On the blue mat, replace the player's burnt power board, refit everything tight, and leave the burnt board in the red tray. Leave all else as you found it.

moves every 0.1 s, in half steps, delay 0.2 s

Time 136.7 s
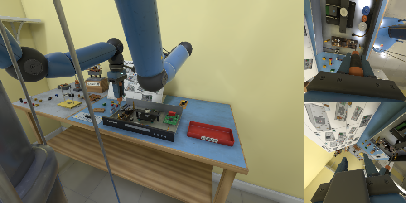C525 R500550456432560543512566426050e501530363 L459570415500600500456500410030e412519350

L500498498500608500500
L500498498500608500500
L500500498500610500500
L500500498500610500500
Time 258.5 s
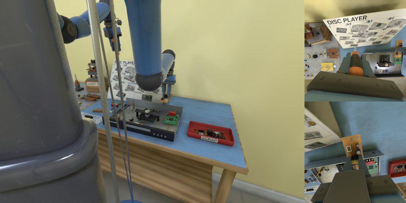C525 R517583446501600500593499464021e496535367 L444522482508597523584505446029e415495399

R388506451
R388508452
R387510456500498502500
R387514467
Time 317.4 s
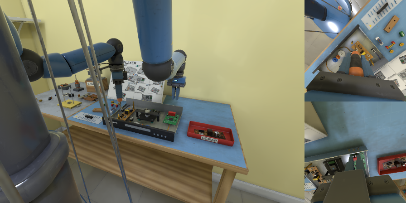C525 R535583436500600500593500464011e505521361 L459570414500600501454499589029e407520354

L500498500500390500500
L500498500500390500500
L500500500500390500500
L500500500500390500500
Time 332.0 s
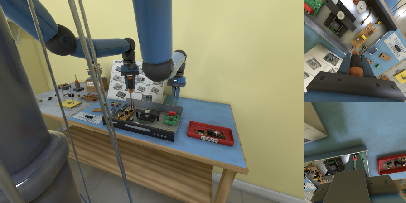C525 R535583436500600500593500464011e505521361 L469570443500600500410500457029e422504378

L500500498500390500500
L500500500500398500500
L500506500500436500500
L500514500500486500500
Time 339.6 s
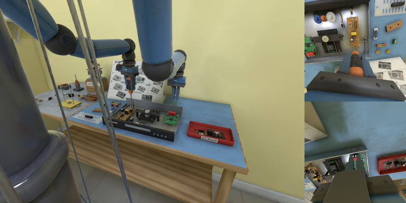C525 R535583436500600500593500464011e505521361 L469571443500600500434500575029e423504379

L498508500500612498500
L500508500500612498500
L500508500502612500500
L500508500502612500500
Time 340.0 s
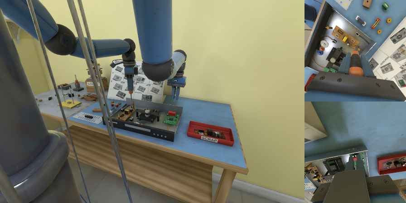C525 R535583436500600500593500464011e505521361 L469571443500600500511500599029e423504379

L500508500500612500500
L500508500500614498500
L498508498500612498500
L498508498500612498500
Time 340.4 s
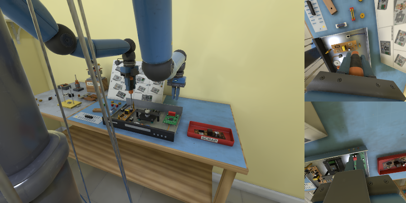C525 R535583436500600500593500464011e505521361 L469571443500600499574501567029e423503379

L500508498500612500500
L500508498500604500500
L498508498500566498500
L498508500500526498500
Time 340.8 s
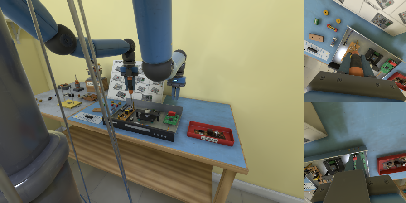C525 R535583436500600500593500464011e505521361 L469571443499600500598501481029e423503379

hold
hold
L500500498
L500494498500494500500
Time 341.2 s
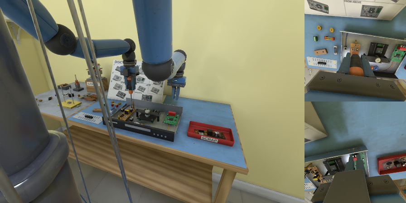C525 R535583436500600500593500464011e505521361 L469571443500600500592500462029e423504379

L500492500500456500500
L500494500500412500500
L498498500500394500500
L500498500500390500500
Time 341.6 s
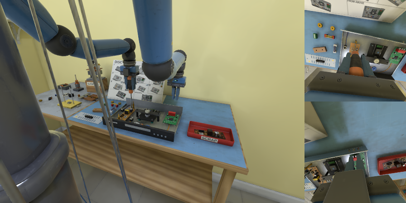C525 R535583436500600500593500464011e505521361 L469570443500600500599500484029e422504378

L500498500500390500500
L500498500500392500500
L500500500500392500500
L500500500500390500500
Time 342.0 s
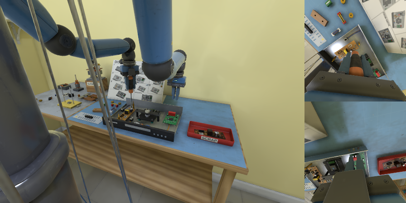C525 R535583436500600500593500464011e505521361 L469570443500600500584500554029e422504378

L500498500500390500500
L500498500500390500500
L498498500500390500500
L498500498500390500500
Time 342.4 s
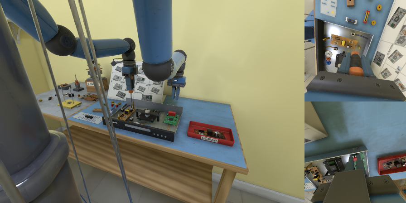C525 R535583436500600500593500464011e505521361 L469570443500600500518500598029e422504378

L500500498500390500500
L500500500500390500500
L500498500500390500500
L500498500500390500500
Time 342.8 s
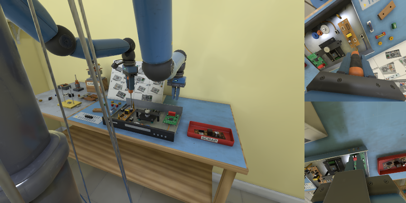C525 R535583436500600500593500464011e505521361 L469570443500600500439500579029e422504378

L500498500500390500500
L500498500500390500500
L500500500500390500500
L500500498500390500500
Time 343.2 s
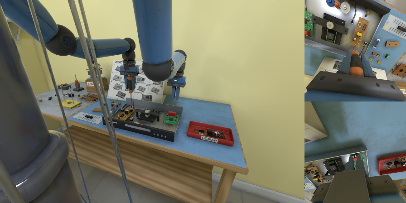C525 R535583436500600500593500464011e505521361 L469570443500600500400500498029e423504379

L498498498500390500500
L498498498500390500500
L500500500502390500500
L500500500502398500500
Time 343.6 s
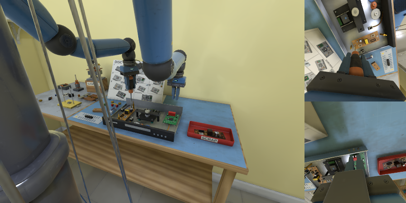C525 R535583436500600500593500464011e505521361 L469570443500600500427499432029e422504379

L500508500500436500500
L500514500500486500500
L500510500500544500500
L498508498500588500500
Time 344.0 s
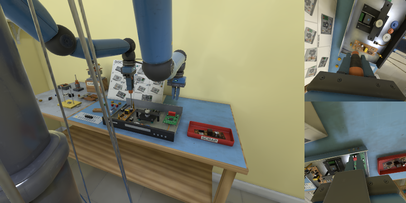C525 R535583436500600500593500464011e505521361 L469571443500600500487500401029e423504379

L498508500500606500500
L498508500500612500500
L498508500500612500500
L498508500500612500500
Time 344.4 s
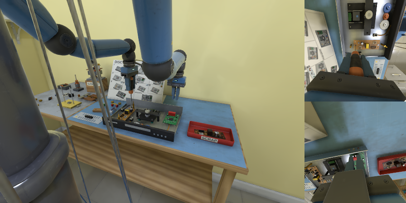C525 R535583436500600500593500464011e505521361 L469571443500600500431500427029e423504379

L498508500500612500500
L498508500500612500500
L498508500500612500500
L498508500502612500500
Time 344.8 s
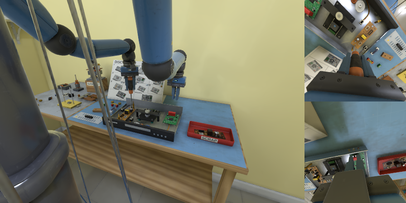C525 R535583436500600500593500464011e505521361 L469571443500600500400500502029e423504379

L500508500502612500500
L500508500502612500500
L500508500502612500500
L500508500500612500500
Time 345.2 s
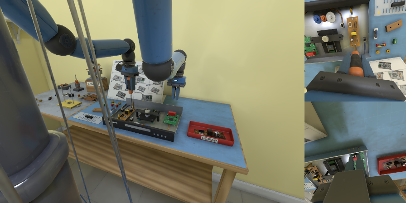C525 R535583436500600500593500464011e505521361 L469571443500600500434500575029e423504379

L500508500500612500500
L498508500500614500500
L498508500502614498500
L498508500502612498500
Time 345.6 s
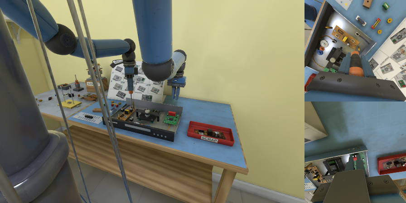C525 R535583436500600500593500464011e505521361 L469571443500600499511501599029e423503379

L500508500502612500500
L500508500500612500500
L500508500500612500500
L500508500500612500500
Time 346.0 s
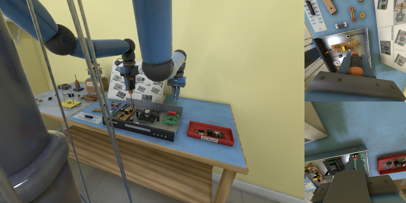C525 R535583436500600500593500464011e505521361 L469571443500600500581500559029e423503379

L500508498500612498500
L498508498500606498500
L498508498500568498500
hold
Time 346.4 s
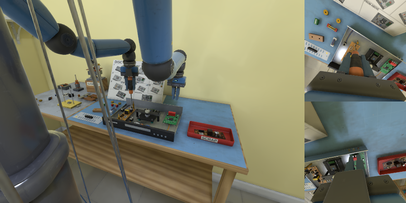C525 R535583436500600500593500464011e505521361 L469571443500600499598500481029e423503379

hold
L500508498500502500500
hold
L500500500
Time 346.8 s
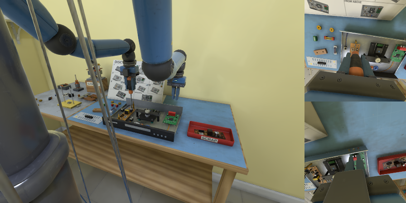C525 R535583436500600500593500464011e505521361 L469571443500600500593500462029e423504379

L500494500500494500500
L500492500500456500500
L500494498500414500500
L498498498500394500500
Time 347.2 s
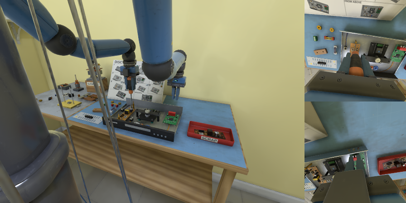C525 R535583436500600500593500464011e505521361 L469571443500600500593500464029e423504379

L498498500500390500500
L500498500500390500500
L502498500500390500500
L502500500500390500500
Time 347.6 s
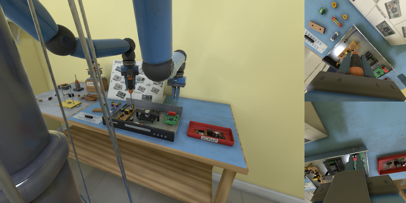C525 R535583436500600500593500464011e505521361 L469570443500600500594500535029e422504379

L500500500500390500500
L498498500500390500500
L498498500500390500500
L500498500500390500500
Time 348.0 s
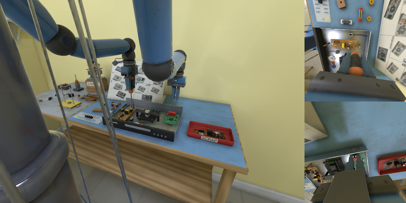C525 R535583436500600500593500464011e505521361 L469570443500600500527500596029e422504378

L500500500500392500500
L500500500500392500500
L498500498500390500500
L498498498500390500500
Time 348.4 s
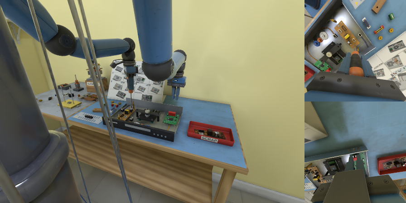C525 R535583436500600500593500464011e505521361 L469570443500600500448500585029e422504378

L500498500500390500500
L500498500500390500500
L500500500500390500500
L500500498500390500500
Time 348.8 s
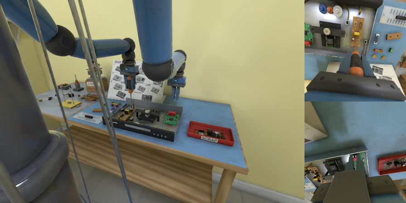C525 R535583436500600500593500464011e505521361 L469570443500600500402500518029e422504378

L500498500500390500500
L500498500500390500500
L500498500500390500500
L500500498500390500500
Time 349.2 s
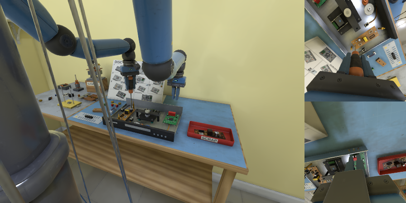C525 R535583436500600500593500464011e505521361 L469570443500600500414500448029e422504378

L500500498500398500500
L500508500500436500500
L498514500502486500500
L498510500502542500500
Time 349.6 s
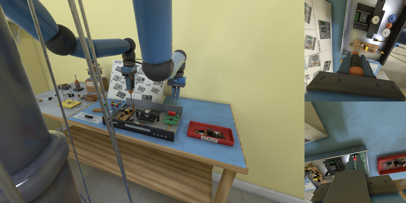C525 R535583436500600500593500464011e505521361 L469570443500600499479499402029e423504379

L498508498500588500500
L498508500500608500500
L498508500500612500500
L498508500500612500500
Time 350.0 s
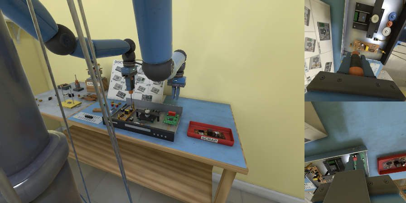C525 R535583436500600500593500464011e505521361 L469571443500600500447500415029e423504379

L498508500500612500500
L498508500500612500500
L500508500500612500500
L500508500502612500500
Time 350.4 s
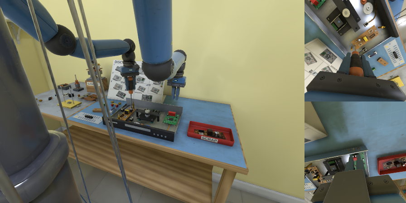C525 R535583436500600500593500464011e505521361 L469571443500600500404500471029e422504379

L500508500502612500500
L500508500500612500500
L500508500500614500500
L498508500500614500500
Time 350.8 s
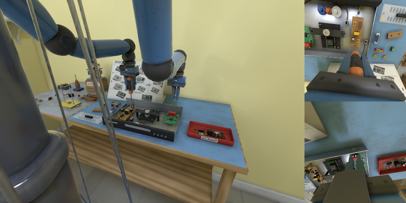C525 R535583436500600500593500464011e505521361 L469571443500600500420500560029e423504379

L498508500500612500500
L500508500500612500500
L500508500502612500500
L498508500502612498500
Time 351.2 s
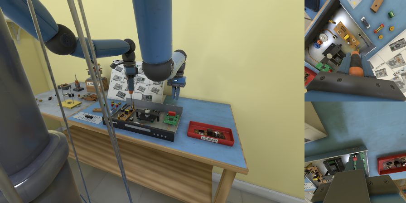C525 R535583436500600500593500464011e505521361 L469571443500600500480500598029e423504379

L498508500500612498500
L500508500500612500500
L500508500500612500500
L500508498500612500500
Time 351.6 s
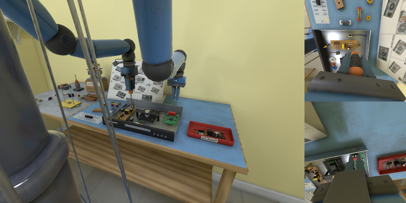C525 R535583436500600500593500464011e505521361 L469571443500600500567500574029e423503379

L498508498500612498500
L498508498500614498500
L498508498500606498500
L500508498500566500500
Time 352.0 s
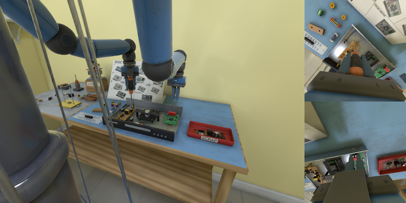C525 R535583436500600500593500464011e505521361 L469571443500600499599500511029e423503379

L500508498500524500500
hold
hold
L498500500
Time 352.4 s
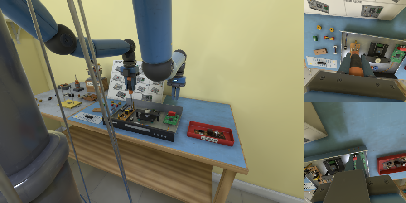C525 R535583436500600500593500464011e505521361 L469571443500600500593500462029e423503379

L498494500500494500500
L500492500500456500500
L500494500500414500500
L500496498500394500500
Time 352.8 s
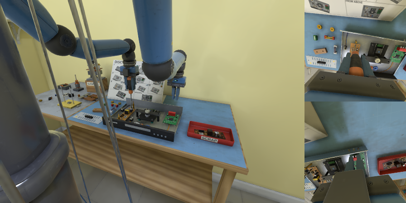C525 R535583436500600500593500464011e505521361 L469571443500600500597500476029e422504378

L500498500500390500500
L500500500500392500500
L500500500500390500500
L500498500500390500500
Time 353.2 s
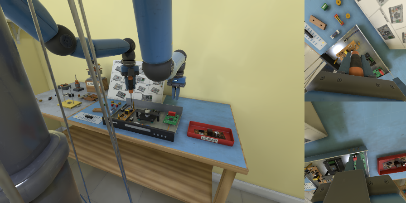C525 R535583436500600500593500464011e505521361 L469570443500600500589500545029e422504379

L500498500500390500500
L500498500500390500500
L500500500500390500500
L500500500500390500500
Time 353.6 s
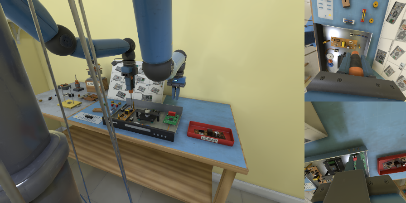C525 R535583436500600500593500464011e505521361 L469570443500600500517500599029e422504378

L498498500500390500500
L498498500500390500500
L498500498500390500500
L500500498500390500500
